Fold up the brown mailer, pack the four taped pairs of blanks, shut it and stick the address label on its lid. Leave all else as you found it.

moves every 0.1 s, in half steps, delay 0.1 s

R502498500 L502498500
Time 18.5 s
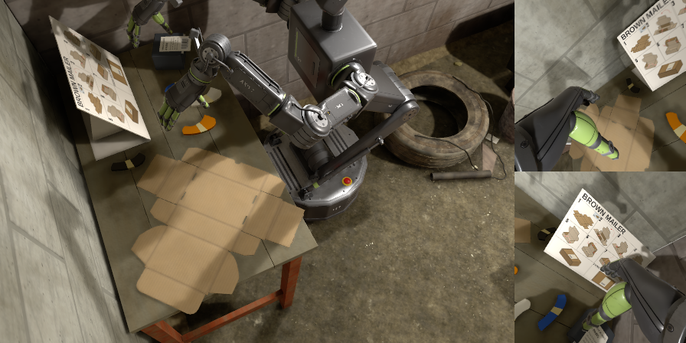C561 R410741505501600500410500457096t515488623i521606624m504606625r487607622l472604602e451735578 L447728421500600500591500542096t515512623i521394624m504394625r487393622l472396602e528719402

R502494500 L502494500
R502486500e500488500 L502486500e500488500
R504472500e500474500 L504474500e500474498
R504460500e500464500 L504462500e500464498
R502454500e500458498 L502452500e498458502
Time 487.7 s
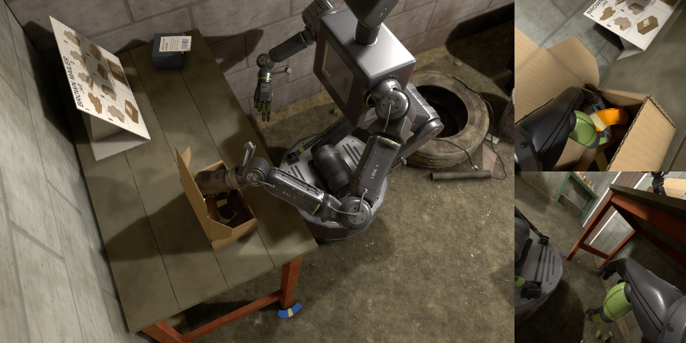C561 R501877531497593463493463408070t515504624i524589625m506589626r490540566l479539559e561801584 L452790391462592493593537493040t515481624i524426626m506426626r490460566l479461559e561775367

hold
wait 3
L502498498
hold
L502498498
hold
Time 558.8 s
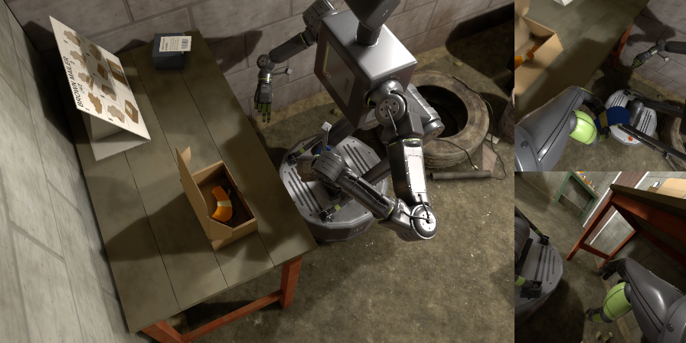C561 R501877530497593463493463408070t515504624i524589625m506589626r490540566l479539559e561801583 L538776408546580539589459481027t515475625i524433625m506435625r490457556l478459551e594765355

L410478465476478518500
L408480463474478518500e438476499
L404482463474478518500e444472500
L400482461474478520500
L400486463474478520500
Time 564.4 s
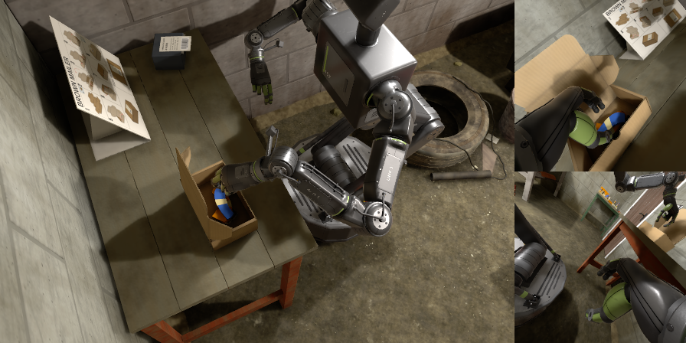C561 R500832523506596473523472407070t515504624i524589625m506589626r490540566l479539559e547781600 L477769389474596512596526501053t515487625i524419625m506419626r490460566l479461559e574767358

R490414476496486498500 L524500508508528524500
R488414476486492494500 L522502508508528522500
R482414474478496490500 L522502508508528522500
R476412470472498488500 L522502508508528524500
R470410464468500486500e456504490 L520502506508528524500
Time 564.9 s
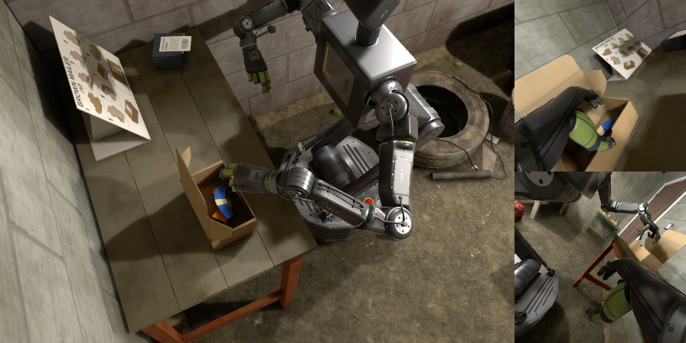C561 R496808515514591460528458414070t515504624i524589625m506589626r490540566l479539559e536780600 L483769392458587527585548479070t515496625i524411625m506411625r490460566l479461559e589771357

R466408458466500486500e450502490 L520504506508528524500
R460412454468500486500 L520504506508528524500
R456416454468500486500 L518504506508526524500
R452420452468502486500 L518504506508528524500
R450428450468502488500 L518504506506528522500
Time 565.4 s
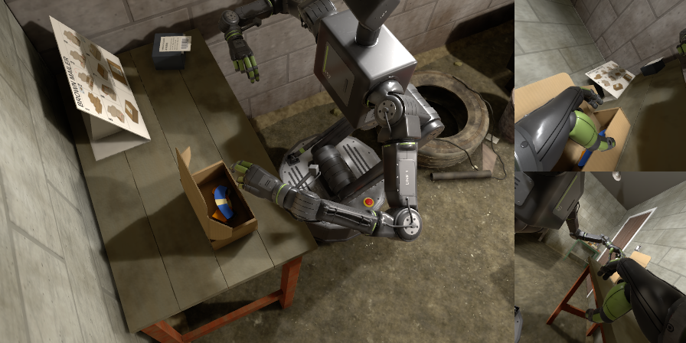C561 R485783502525572435521431431070t515504624i524589625m506589626r490540566l479539559e520781595 L487770395449573545565567464070t515496625i524411625m506411625r490460566l479461559e595780361

R448438448468500488500 L518504508506528524500
R444448450468502488500 L516506508508528524500
R442464452468502488500e457560424 L516508506508530524500
R442478452470502488500e463562414 L514506504506528522500
R440492447486506498500 L508504502504516514500
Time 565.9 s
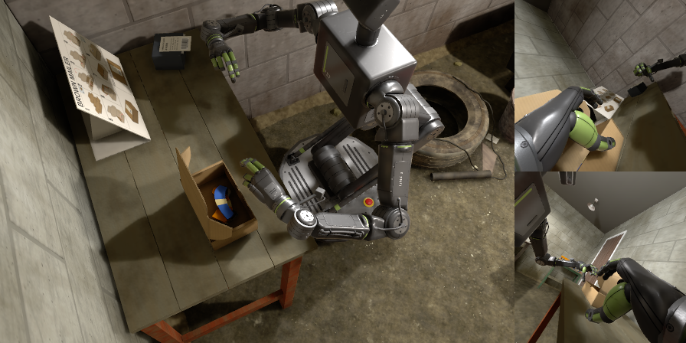C561 R470770487532547418511412454070t515504624i524589625m506589626r490540566l479539559e506793577 L492771397449558563537581455070t515496625i524411625m506411625r490460566l479461559e590791368

R438504447506512508500 L504500502
R432518449516516514500
R432526453518516516500
R456518472512510510500
hold
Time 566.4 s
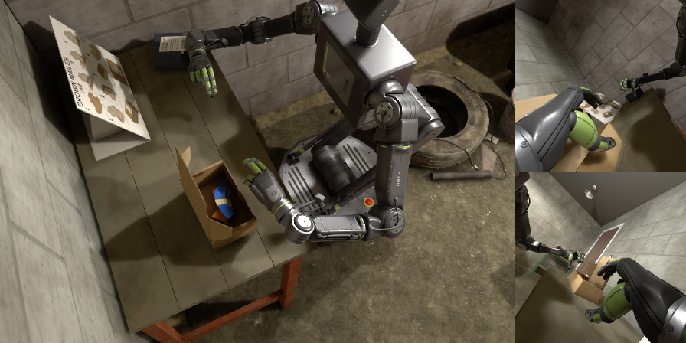C561 R453775474520557420514418445070t515504624i524589625m506589626r490540566l479539559e494792566 L492771397449557564534582455070t515496625i524411625m506411625r490460566l479461559e589792369

R500500502
R502498502500502502500
hold
hold
R502490502e500488506 L502490500e498492500
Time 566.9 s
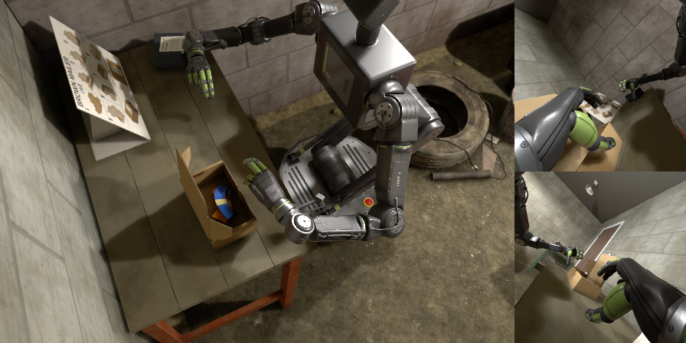C561 R453775474518557420514418445070t515504624i524589625m506589626r490540566l479539559e495792566 L492771397449557564535582455070t515496625i524411625m506411625r490460566l479461559e589792369

R502476502e500474506 L502476500e498478500
R502462502e500464502 L502462502e498464500
R502452500e500458500 L502454502e498456498
R502444500e496454500 L502444500e498452496
R502448500e498456500 L502448500e498456498
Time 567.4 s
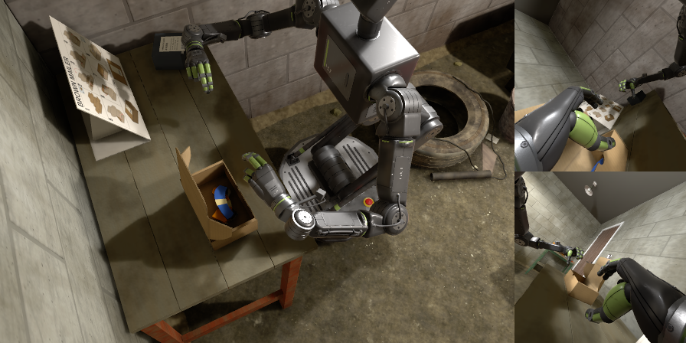C561 R453764475518557420514418445070t515504624i524589625m506589626r490540566l479539559e494782567 L492761397449557564535582455070t515496625i524411625m506411625r490460566l479461559e589783368

R502456500e500460500 L502456502e498460500
R502460502e502462500 L502460502e500460500
R502458502e500460500 L502458500e500458500
R502458500e500458500 L502458500e498460500
R502460500e500460500 L502460500e498460500
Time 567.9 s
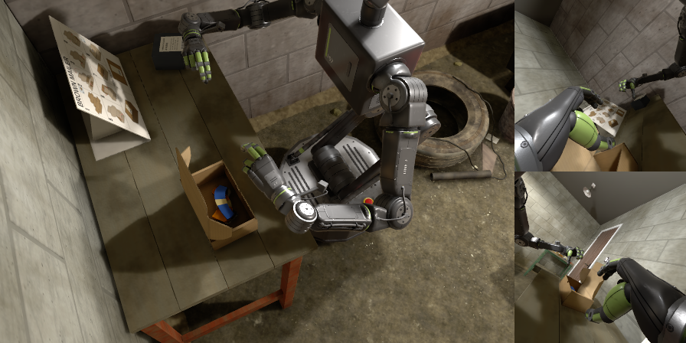C561 R453753475518557420514418445070t515504624i524589625m506589626r490540566l479539559e494771567 L492749397449557564535582455070t515496625i524411625m506411625r490460566l479461559e589771368

R502460502e500460500 L502460502e498460500
R502458502e500460500 L502458502e498460500
R502464500e502462500 L502464502e500462502
R502476500e504472498 L502478500e502472504
L502492500
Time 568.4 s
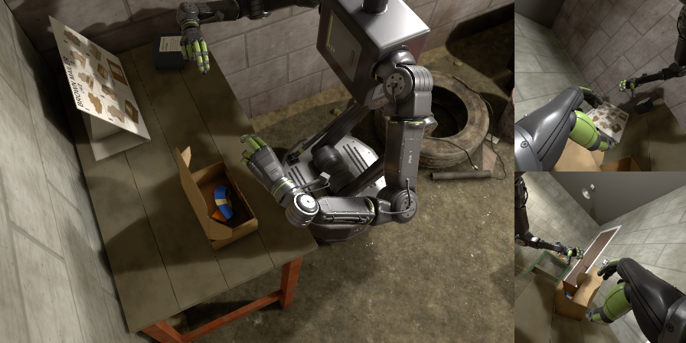C561 R453744475518557420514418445070t515504624i524589625m506589626r490540566l479539559e494760567 L492740397449557564534582455070t515496625i524411625m506411625r490460566l479461559e589761369

hold
hold
hold
hold
B502502501
B507509503
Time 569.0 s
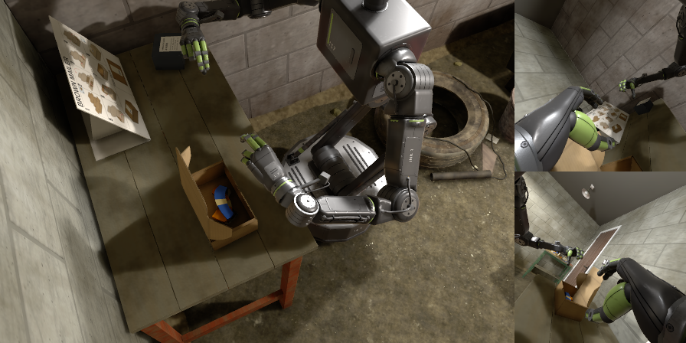C561 R453744474518557420514418445070t515504624i524589625m506589626r490540566l479539559e494760566 L492740397449557564534582455070t515496625i524411625m506411625r490460566l479461559e589761368

B516520506
B525531509
B531539511
B535544512
B536546513
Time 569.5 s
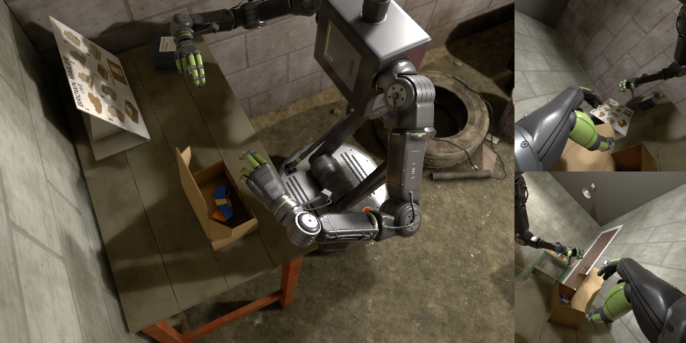C561 R449744452521557421516418445070t515504624i524589625m506589626r490540566l479539559e487760542 L491740376447557563536582456070t515496625i524411625m506411625r490460566l479461559e589761348

B534543513
B529537511
B522528508
B514518505
hold
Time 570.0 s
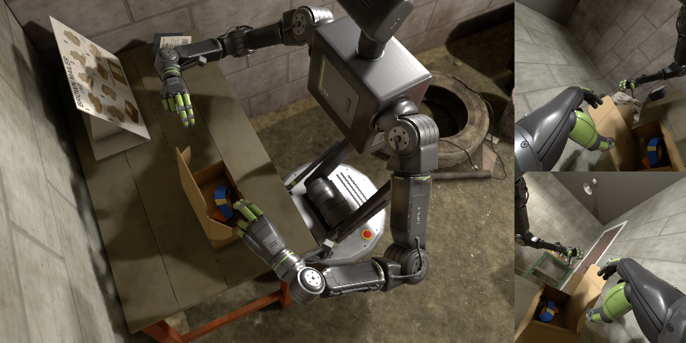C561 R445744421524557422518418445070t515504624i524589625m506589626r490540566l479539559e480760516 L490741346444557561538582458070t515496625i524411625m506411625r490460566l479461559e589761325

hold
hold
hold
hold
hold
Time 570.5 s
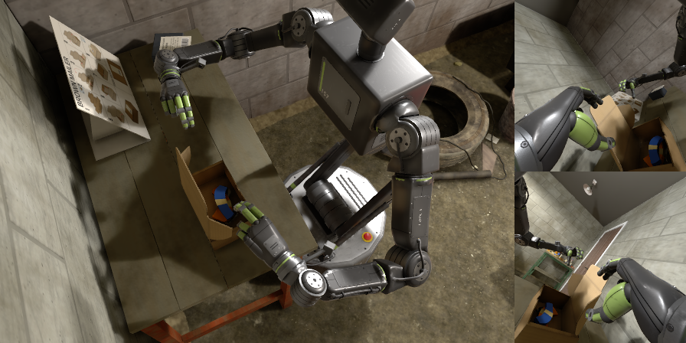C561 R445744422524557421518418446070t515504624i524589625m506589626r490540566l479539559e480760516 L490740347444557560538582457070t515496625i524411625m506411625r490460566l479461559e589761326

hold
hold
hold
hold
R492502494506500486500 L492508496508500488500
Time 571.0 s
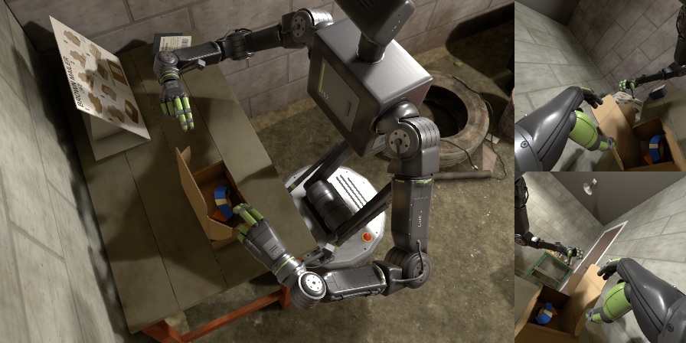C561 R445744421524557422518418446070t515504624i524589625m506589626r490540566l479539559e480760516 L490740347444557561538582457070t515496625i524411625m506411625r490460566l479461559e589761325

R482506488514502472500 L482516490516500474500
R476506484516502468500 L474516488520500468500
R474504480516502468500 L470514486520498470500
R472502476516502468500 L466512486518498470500
R470502474516502468500 L464508484518500470500
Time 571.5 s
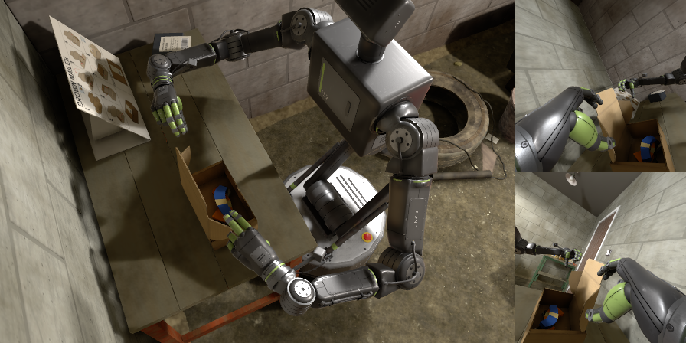C561 R440746417539559429497424436070t515504624i524589625m506589626r490540566l479539559e474757510 L484745344458558570557577470070t515496625i524411625m506411625r490460566l479461559e582758324

R470502470516502470500 L460504482518500470500
R468500464514502474500 L456504484514500474500
R474498454512500486500 L448500498506502482500
R484498446508496500500 L446496514496504494500
R502494448500496514500e484488458 L456494532488504508500e456488508
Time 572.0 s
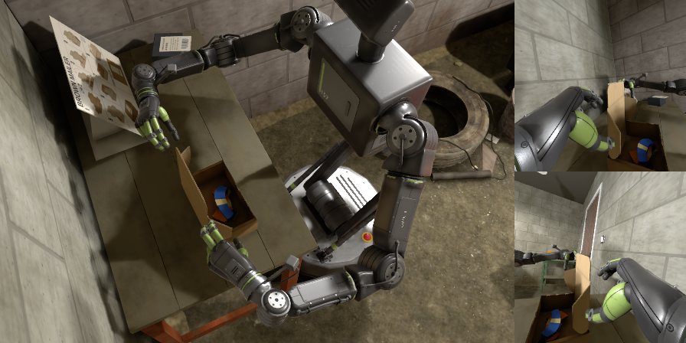C561 R432746406551558437482435426070t515504624i524589625m506589626r490540566l479539559e467752497 L471746341473558577573565478070t515496625i524411625m506411625r490460566l479461559e566753324

R518492456494496522500e494498474 L472494540484502516500
R518494476494498516500e498502486 L488494528488500514500
R510496492
R502498500
hold
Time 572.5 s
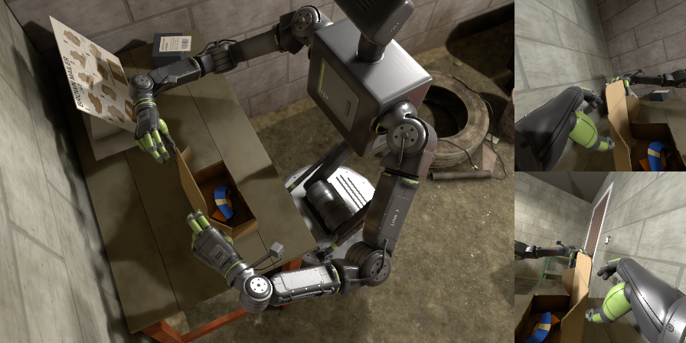C561 R434746398546562436491432427070t515504624i524589625m506589626r490540566l479539559e466752494 L465746347469562572567568471070t515496625i524411625m506411625r490460566l479461559e563753325

R502498500500500502500 L502498504
R514496494496500508500 L500496516496502506500
R528494488492502512500 L500496528494502514500
R534498490488506506500 L504498534500498514500
R534504494486508498500 L510500532508492510500
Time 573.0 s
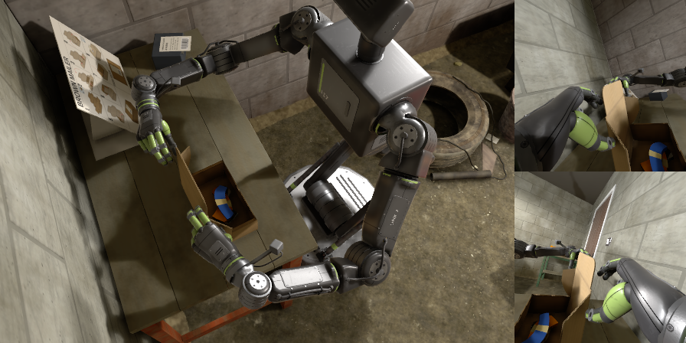C561 R438745396542561433494429430070t515504624i524589625m506589626r490540566l479539559e468755495 L465745351465561571562572469070t515496625i524411625m506411625r490460566l479461559e564756326

R534506496486506502500 L514504532508492512500t500500499
R532506494486504508500 L514506528502496516500
R520504496490502506500 L508504518500498512500
L502502508t501498500
hold
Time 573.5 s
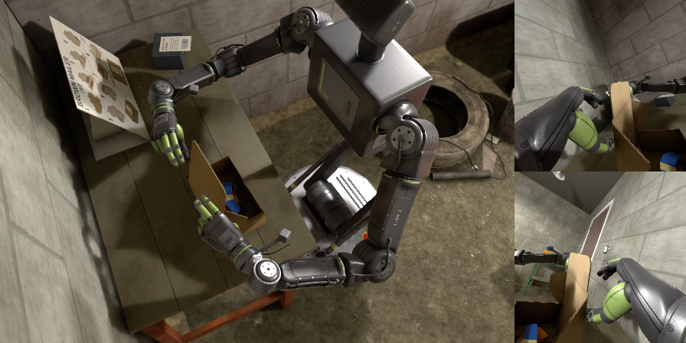C561 R444747395537555425493421439071t515503624i524589625m506589626r490540566l479539559e473762498 L467747357456555571556579474071t514497624i524411625m506411625r490460566l479461559e569763330

hold
Rt500502500
R496496510496500502500 L508496494500498504500t501498501
R480492528490498504500 L524492472502494510500t501497501
R472490544486498508500 L536490458500492516500t500499501
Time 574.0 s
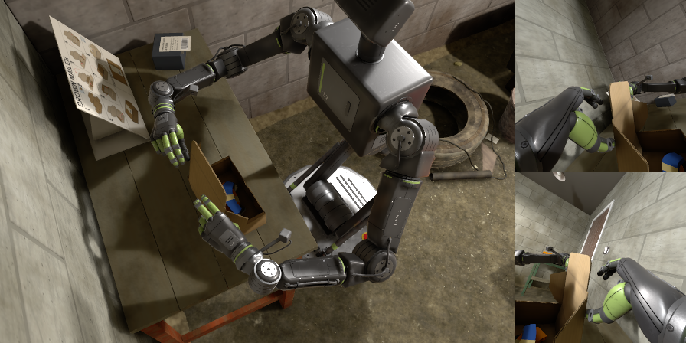C561 R443747396537554424494420440069t515505624i524589625m506589626r490540566l479539559e474762498 L468746356454554571555580475070t515495624i524411625m506411625r490460566l479461559e572763330

R478490548482498516500t500499500 L540490460494494522500
R492490546482498522500 L538490472490496528500t500501500
R502492542482498526500 L536490482488498530500e524512506
R510494534482500528500 L534494492484500530500
R516496522484500530500e514510510 L528496500482500528500
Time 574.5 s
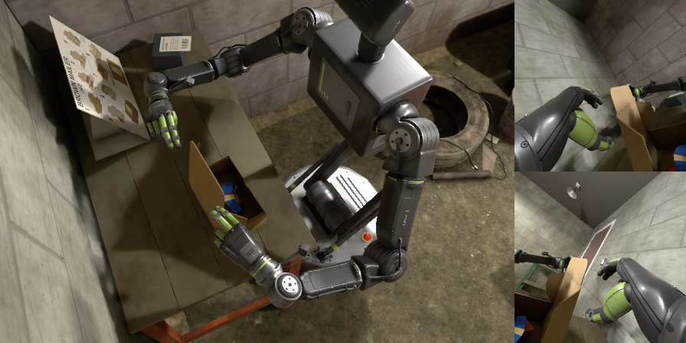C561 R438744408529547416510412454070t515504624i524589625m506589626r490540566l479539559e477765501 L477744347439546564536588470070t515495625i524411625m506411625r490460566l479461559e580767331

R518500512486500532500e510510506 L522498508480500526500
R518500508486500532500e510512502 L518500512478500526500
R518502506486500530500e512512498 L516502514478502526500
R518500506486500532500 L514500514478502528500
R518502506490500532500 L512502514478500526500
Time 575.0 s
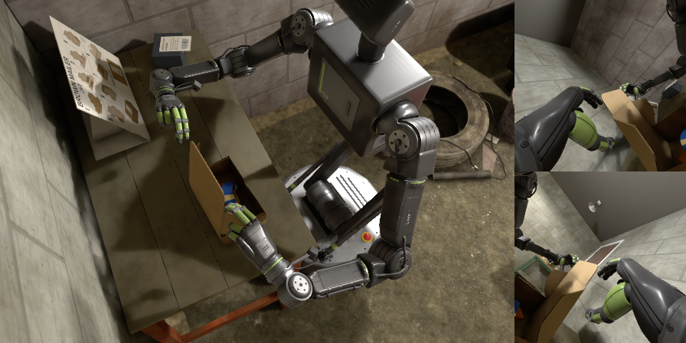C561 R442745411515541410536413466070t515504624i524589625m506589626r490540566l479539559e481768502 L482744349428541555513587452070t515495625i524411625m506411625r490460566l479461559e582771335

R518502504492500532500 L508502514476498522500
R522504494496502532500 L502502522474496518500
R528504480500506532500 L496504534472494514500
R526504476504508526500 L494504534476494510500
L496500518
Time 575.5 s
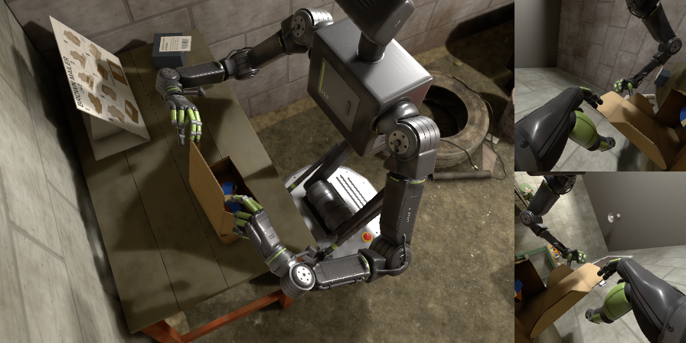C561 R447746408500540408560426468070t515504624i524589625m506589626r490540566l479539559e484770503 L482746355419540543501574432070t515495625i524411625m506411625r490460566l479461559e583773337

hold
L500498500500500500500
hold
hold
L504498502
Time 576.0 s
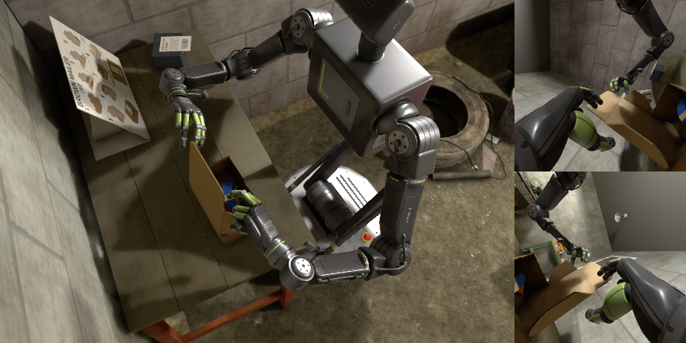C561 R448746407498540409561428467070t515504624i524589625m506589626r490540566l479539559e484770503 L481746356418540541500572430070t515495625i524411625m506411625r490460566l479461559e583773337

R506496500 L504498504
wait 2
R502498502
hold
L502498502500500498500
R506498496510500492500 L500496508504498488500
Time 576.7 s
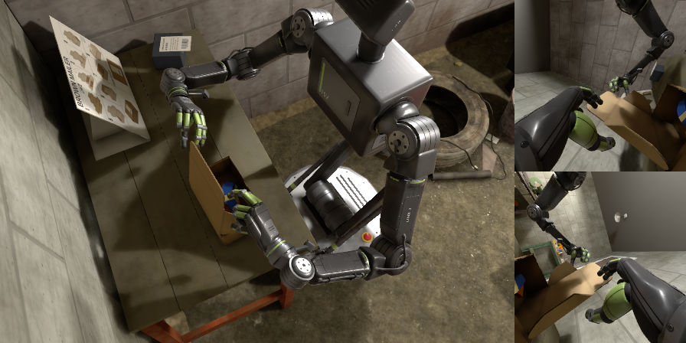C561 R449746407498540409561428467070t515504624i524589625m506589626r490540566l479539559e484770503 L481746356418541541501572430070t515495625i524411625m506411625r490460566l479461559e583773337

R512498488520502482500 L498496514508498476500
R514496486522504478500 L496498516508498468500
R512496486522504476500e480476514 L496496516508496468500e500472470
R510496488520502474500 L496496516512498470500e498476474
R510498488516500472500 L494496514518500474500
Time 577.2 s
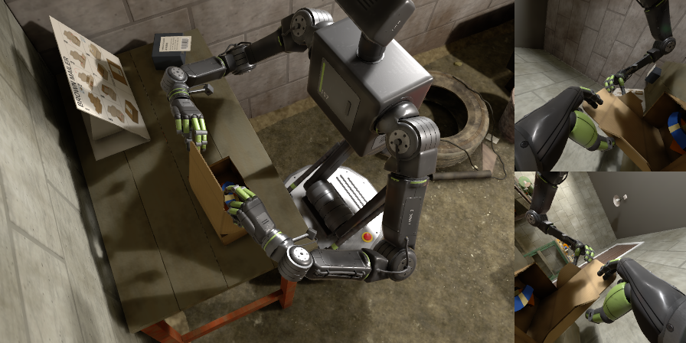C561 R452746404507557418545425451070t515504624i524589625m506589626r490540566l479539559e479765506 L480746360431558544522575437070t515496625i524411625m506411625r490460566l479461559e583767331

R510498488502498474500 L494498512522500486500
R510498488490498476500 L496500514528500498500
R510500492478498478500t501501500m500500499 L498500512530502508500
R508502494472498484500t501502500 L498502510526502516500
R506502496480500492500 L498502506516502514500t501499499
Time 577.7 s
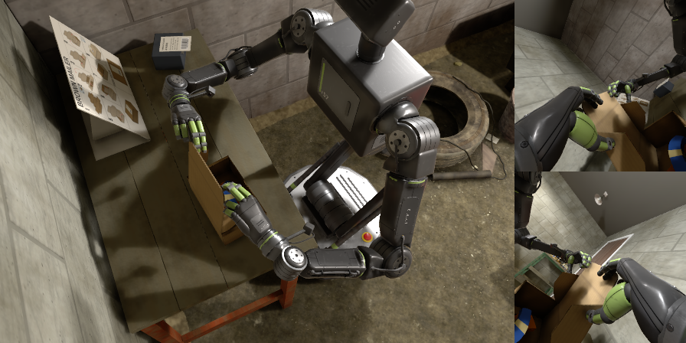C561 R454746401520546413529413461071t514503624i524589625m506589625r490540566l479539559e483771501 L479746363432546557522587456071t515496625i524411625m506411625r490460566l479461559e582773337

R504500498492500496500
Rt502502501
hold
R502498500498500500500 L502498502502500502500t500498501
R502500504486498496500t502503500 L506498498510500510500
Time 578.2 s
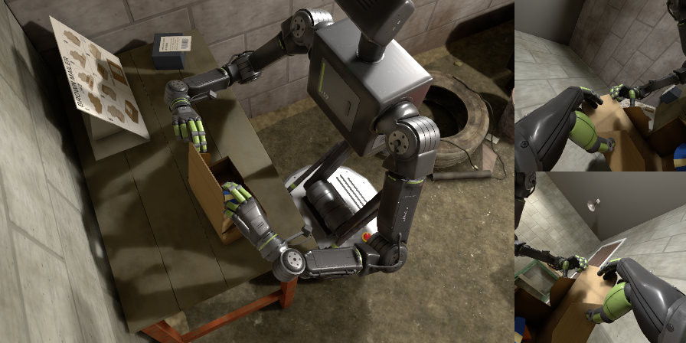C561 R454746401520542412527411464070t514504625i524589625m506589625r490540566l479539559e484772500 L479746364431542559519589459071t515497624i524411625m506411625r490460566l479461559e581775339

R500502510472496492500t502503500 L510500494520502520500
R498504514464496490500 L512504492526502524500t501497500
R496504514464498488500t502502500 L510504490528502524500t501497500
R496504514466498486500 L508504490528504522500
R496506512466496482500 L508506490530504520500t501497500
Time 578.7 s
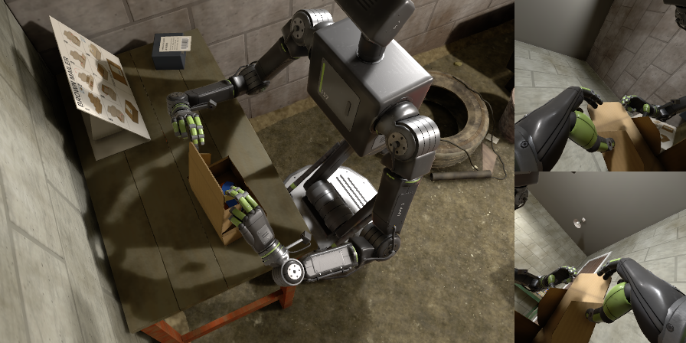C561 R453746405526513404518402491069t515505624i524589625m506589625r490540566l479539559e493780492 L481746361427514567500598480070t514496624i524411625m506411625r490460566l479461559e579782351

R494506510468496480500 L506506490532504520500e480516540
R492506510470496478500e526516450 L506506488532504516500t502497501
R492504506482498474500e528516460 L502504490532502506500t502498501
R492502500496500468500e526514486 L498502492530500492500
R492498496508500466500 L494500494526500482500
